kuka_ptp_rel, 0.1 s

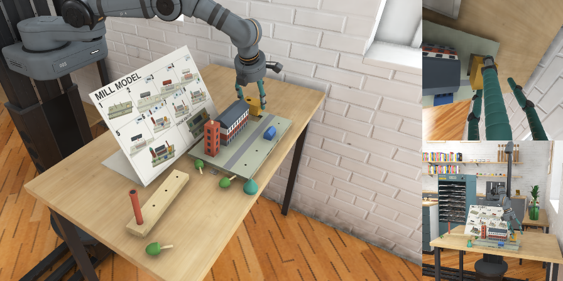R joints -29 9 74 43 7 67 109, 677 366 86, 0 39 -92, -86 47 19, 81. Torso joints 830. Base. Camera 1066 -548 650, -43 67 -61, 84 54 0

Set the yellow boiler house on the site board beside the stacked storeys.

PTP_REL {A1 0.15, A2 -0.21, A3 0.85, A4 -0.73, A5 0.07, A6 -0.14, A7 0.05}
GRIP(71.9)
